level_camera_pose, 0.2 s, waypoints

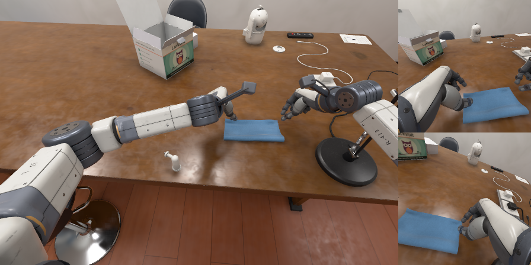R 283 441 417, -32 94 6, 20 1 98, 1, tips 15 35 124, 16 58 125, 6 44 74, -10 40 66, -22 39 60. L 105 417 410, 52 83 18, 16 11 -98, 19, tips 14 -23 125, 15 -71 126, 6 -43 79, -10 -40 66, -22 -39 59. Camera 514, 0 79 61, 100 0 0
R571610354468594506520501598001t500500500i500500500m500500500r500500500l500500500 L526604352552583518516511402019t500500500i500500500m500500500r500500500l500500500

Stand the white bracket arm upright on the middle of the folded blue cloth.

Rm500500499l501501500 L526604352552583518516511402078t501531499i505471500m498452546l500500499
